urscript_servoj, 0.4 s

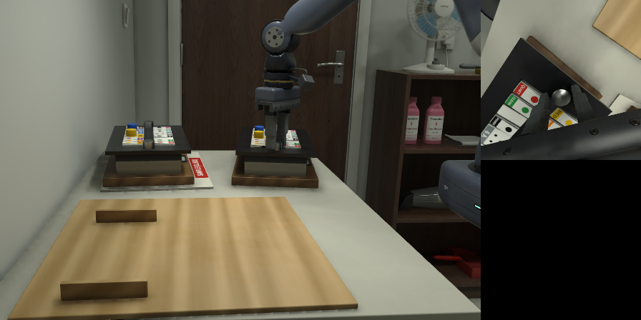R joints 29 42 86 0 52 -167, 470 -227 96, 0 0 -100, 67 74 0, 34. Torso joints 504. Base. Camera 664 823 308, -11 -97 -23, -99 10 2
servoj([0.5078, 0.7311, 1.4994, 0.0052, 0.9089, -2.9188])
rq_move(177)
set_torso([0.504])
set_base([0.000, 0.000, 0.0000])

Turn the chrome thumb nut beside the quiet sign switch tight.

servoj([0.5078, 0.7329, 1.4973, 0.0067, 0.9128, -2.8619])
rq_move(223)
set_base([0.000, 0.000, 0.0001])
